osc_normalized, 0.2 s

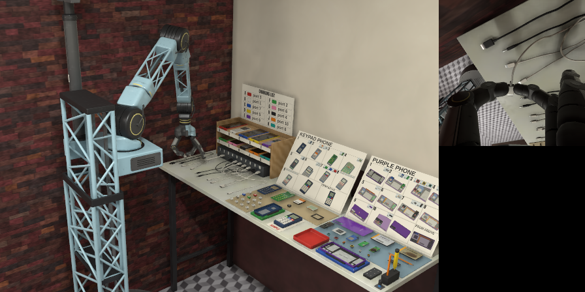R 573 351 74, -5 -8 -100, 92 -38 -2, 7, tips 0 -18 158, 30 107 171, 0 13 161, -30 97 175. Camera -784 -1840 1063, 55 76 -34, 81 -58 1

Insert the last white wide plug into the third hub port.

[0.159, -0.066, 0.027, 0.058, -0.018, 0.536, 1.00, 0.000, 0.000, 0.000, 0.000, 0.000, 0.000, 0.000, 0.000, 0.000, 0.000, 0.000, 0.000]
